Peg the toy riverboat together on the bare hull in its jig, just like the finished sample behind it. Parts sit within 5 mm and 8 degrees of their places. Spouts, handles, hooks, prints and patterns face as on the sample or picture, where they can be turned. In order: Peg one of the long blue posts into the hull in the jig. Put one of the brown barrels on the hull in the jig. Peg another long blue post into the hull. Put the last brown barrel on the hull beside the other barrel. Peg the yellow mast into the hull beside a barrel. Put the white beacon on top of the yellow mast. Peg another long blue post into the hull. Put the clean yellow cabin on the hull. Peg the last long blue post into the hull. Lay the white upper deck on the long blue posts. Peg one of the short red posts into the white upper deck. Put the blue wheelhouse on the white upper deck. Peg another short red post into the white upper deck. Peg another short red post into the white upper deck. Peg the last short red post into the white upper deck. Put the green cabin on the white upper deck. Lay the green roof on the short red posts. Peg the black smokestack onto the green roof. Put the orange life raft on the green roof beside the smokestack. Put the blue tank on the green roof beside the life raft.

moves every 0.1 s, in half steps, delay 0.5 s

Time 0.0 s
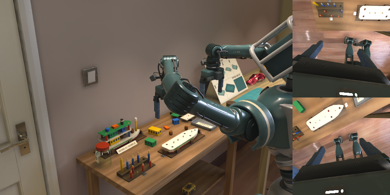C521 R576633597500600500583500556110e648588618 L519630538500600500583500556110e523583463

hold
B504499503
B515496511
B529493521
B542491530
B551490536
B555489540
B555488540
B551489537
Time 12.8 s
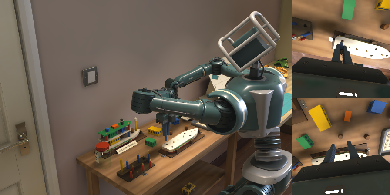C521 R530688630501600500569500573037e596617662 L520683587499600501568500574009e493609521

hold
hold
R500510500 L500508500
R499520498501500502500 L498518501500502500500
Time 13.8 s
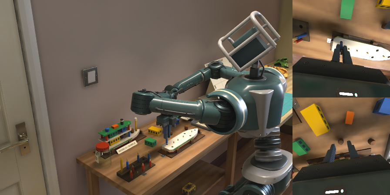C521 R530696630500600501568500573037e595621661 L520687588500600501568500573009e492610521

hold
R498500501500500500463
L500514500499500498500
hold
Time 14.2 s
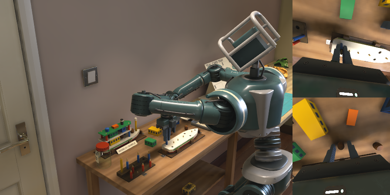C521 R530703630500600501569500573037e594624661 L520691588499600500568500573009e492612522

hold
hold
hold
hold
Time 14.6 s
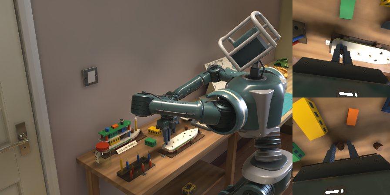C521 R530703630499600501569500573033e594624661 L520691588499600500568500573009e492612522

hold
R500494500 L500508500500500500511
R502486499 L500500500
R510476497
R520468492 L500492500
R534460487 L500488500
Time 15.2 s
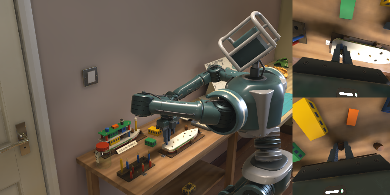C521 R530703630499600501568500573020e594624661 L520691588499600500568500573009e492612522

R547458483e525462519 L498476501
R555458481 L500458500
R559460479 L498448496e505470488
R558464477500500500500 L489452488500494500500
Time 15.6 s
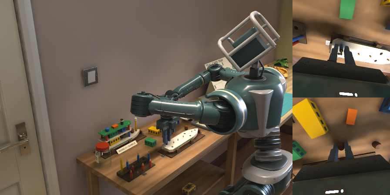C521 R531699629499600501569500573020e596621662 L520691588500600500568500573020e492612522

R558470477 L481462476500486500500
R551482481 L468476460500478500500
R540494486 L457486446497472499506
R529508490 L451494440499468498500
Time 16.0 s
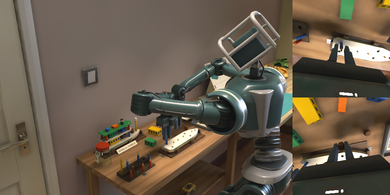C521 R542690625499600501569500573020e603613667 L520684588500600500568500573020e493608520

R519520493 L448500439500466500500
R509522495 L448506439500466500500
R504516498 L452510441500468500500
R500508500 L457518448500472500500
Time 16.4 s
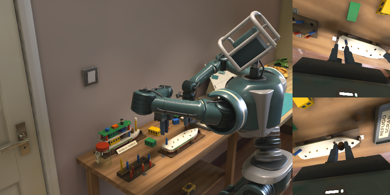C521 R554684621499600501569500573020e609609670 L515676581500600500559500581020e494607508

L466526459498478501500
L479526477498488501500e508506480
L491522491500496500500
L499512498500498500500
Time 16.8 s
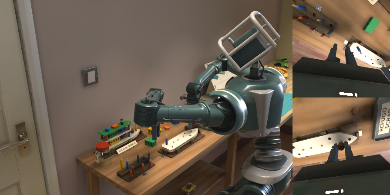C521 R557688619499600501569500573020e609611670 L504677567501600501536499593026e498612491

hold
hold
L500500500
hold
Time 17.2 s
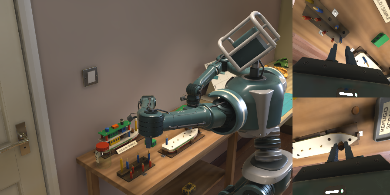C521 R557689619499600501569500573020e609611670 L497682559500600500523500597026e500615485

hold
R503510501501498502500 L500512500
R503518501 L500526500
R502522499 L500542500
R500522500502500499500 L501552502
R500524500 L500546500
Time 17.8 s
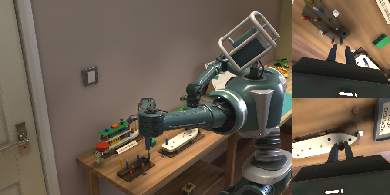C521 R557689620499600501569500573020e609611670 L497683559500600500522500597026e500615485

R500524500 L500532500
R501516502 L500514500
hold
hold
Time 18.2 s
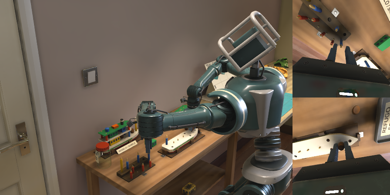C521 R558692619498600501568500573020e608614670 L497690559500600500522500597026e499617487

L498500501500500500474
hold
R500516500
hold
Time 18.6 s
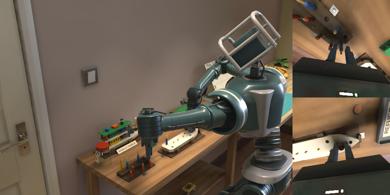C521 R558694619498600502568500573020e608614670 L498696559500600500522500597026e499618488

hold
hold
hold
hold
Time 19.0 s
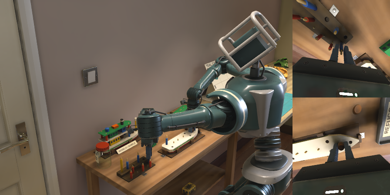C521 R558694619498600502568500573020e608614670 L497696559500600500522500597010e499618488

R500508500500500500511 L499488503
R500502500 L501476502
R500496500 L507462505500504500500
L517456511500510500500
R500488500 L536458527500518500500e491476527
R500478500 L554466540499526498500e484470544
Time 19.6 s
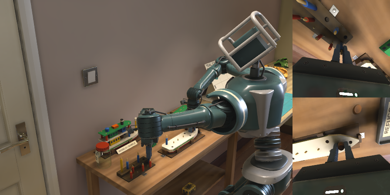C521 R558694620498600502568500573025e608615670 L497695559500600500522500597009e499618488

R499466507 L566472545500534500500
R497462517500504500500 L569480548500536500500
R494472537500512500500 L570486549500534500500
R490490559499518498506e530490514 L568492550500534500500
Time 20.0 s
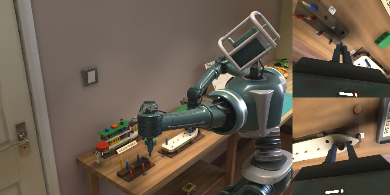C521 R558693619498600502568500573031e608614670 L502686562500600500530500596009e498615489

R489508575497522499500 L559504544502530499500
R487520585497526499500 L547514534501524497500e495492561
R488532573499522498500 L529520521502514499500
R490538555500516500500 L512520510500506500500
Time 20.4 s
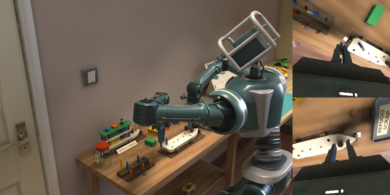C521 R557686624498600502571500570031e612610672 L517681573500600500553500585009e494610504

R495536530500510500500 L503514501
R499528512
R499514503
hold
